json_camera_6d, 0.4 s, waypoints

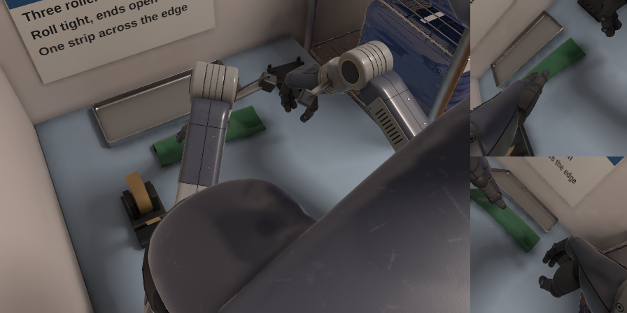R 132 -97 988, -1 58 81, -61 -65 46, 25, tips 15 27 124, 23 66 125, 6 67 125, -10 40 66, -22 39 60. L -27 8 914, 18 82 54, 40 44 -80, 27, tips 55 -104 75, 27 -144 97, 4 -148 108, -17 -145 97, -40 -123 85. Base. Camera 1643, -3 -62 -78
{"right": {"position": [0.132, -0.097, 0.988], "rotation": [-0.790, 0.493, -0.364, -0.613, -0.645, 0.456], "gripper": 0.025, "thumb": [0.015, 0.027, 0.124], "index": [0.023, 0.066, 0.125], "middle": [0.006, 0.067, 0.125], "ring": [-0.010, 0.040, 0.066], "little": [-0.022, 0.039, 0.060]}, "left": {"position": [-0.027, 0.008, 0.914], "rotation": [0.899, -0.359, 0.250, 0.399, 0.439, -0.805], "gripper": 0.027, "thumb": [0.055, -0.104, 0.075], "index": [0.027, -0.144, 0.097], "middle": [0.004, -0.148, 0.108], "ring": [-0.017, -0.145, 0.097], "little": [-0.040, -0.123, 0.085]}, "base": [0.000, 0.000, 0.000]}

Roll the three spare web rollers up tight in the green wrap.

{"right": {"position": [0.131, -0.096, 0.989], "rotation": [-0.788, 0.495, -0.364, -0.615, -0.643, 0.457], "gripper": 0.034, "thumb": [0.015, 0.022, 0.124], "index": [0.023, 0.072, 0.125], "middle": [0.006, 0.072, 0.125], "ring": [-0.010, 0.040, 0.066], "little": [-0.021, 0.039, 0.059]}, "left": {"position": [-0.027, 0.003, 0.920], "rotation": [0.899, -0.359, 0.250, 0.404, 0.461, -0.790], "gripper": 0.028, "thumb": [0.056, -0.104, 0.075], "index": [0.027, -0.143, 0.096], "middle": [0.004, -0.153, 0.102], "ring": [-0.017, -0.145, 0.097], "little": [-0.040, -0.123, 0.085]}, "base": [0.000, 0.000, 0.000]}
